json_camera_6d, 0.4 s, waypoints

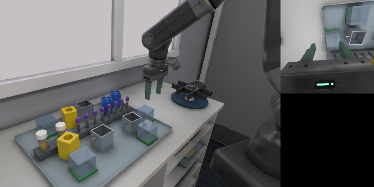R 54 0 747, -8 90 43, -63 29 -72, 68. Base. Camera 1264, 8 -90 -42
{"arm": {"position": [0.054, 0.000, 0.747], "rotation": [0.772, 0.325, -0.547, -0.631, 0.286, -0.721], "gripper": 0.068}, "base": [0.000, 0.000, 0.000]}

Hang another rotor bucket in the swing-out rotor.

{"arm": {"position": [-0.048, 0.045, 0.653], "rotation": [0.777, 0.321, -0.541, -0.624, 0.278, -0.731], "gripper": 0.068}, "base": [0.000, 0.000, 0.000]}
